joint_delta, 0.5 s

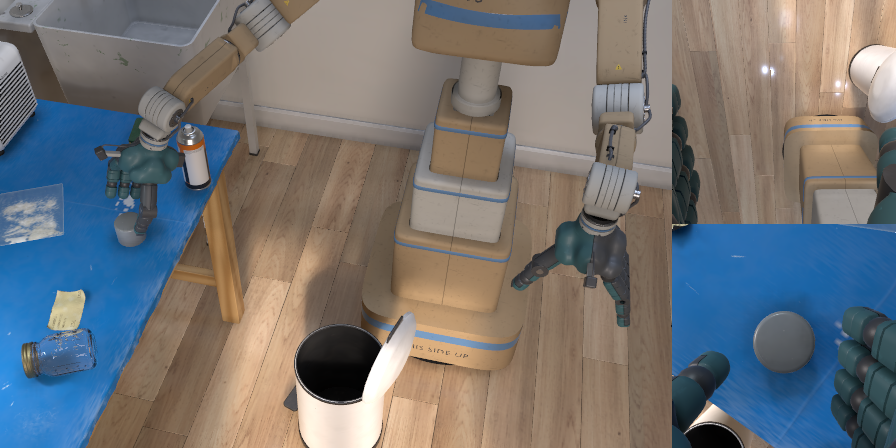R joints 25 48 54 -150 70 -51, 555 -700 850, 22 -31 -92, -82 -58 0, 92, tips 0 -61 180, 43 57 183, 14 57 183, -14 57 183, -43 57 183. L joints 51 14 61 16 -109 98, 653 242 948, 0 0 -100, 0 -100 0, 156, tips 0 97 180, 43 -93 183, 14 -93 183, -14 -93 183, -43 -93 183. Torso joints 586. Camera 1622 20 2086, -66 -16 -73, -23 97 0

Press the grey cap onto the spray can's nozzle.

R563471333481400440483t500509500i500491500m500491500r500491500l500491500
